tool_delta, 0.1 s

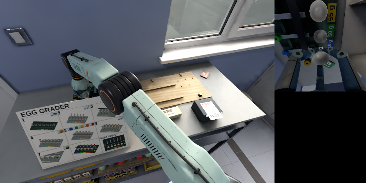R -301 591 490, -5 100 -4, -39 -6 -92, 13, tips 0 -14 146, 12 8 145, -12 7 145. Base. Head -15 48. Camera 704, 0 74 67, 100 0 0

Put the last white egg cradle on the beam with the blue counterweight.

R481515523499500496488t500507497i491495495m509496496 B500500500
